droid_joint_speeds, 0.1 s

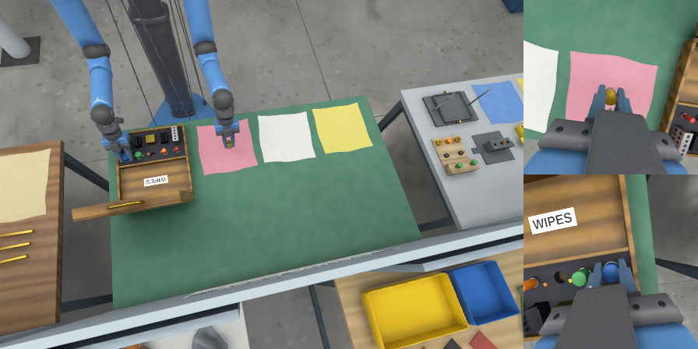R joints -5 -1 100 -1 -77 4, 512 -184 48, 38 1 -93, 2 -100 0, 29. L joints 6 7 103 2 -90 -5, 547 262 112, 34 1 -94, 1 -100 0, 21. Torso joints 801. Base. Camera 1067 225 1166, -32 13 -94, 19 98 7

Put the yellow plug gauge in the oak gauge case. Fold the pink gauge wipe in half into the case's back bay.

[0.01, -0.01, -0.01, 0.00, 0.02, -0.01, 0.53, 0.00, 0.00, 0.00, 0.00, 0.00, 0.00, 1.00, 0.000, 0.000, 0.000, 0.00]
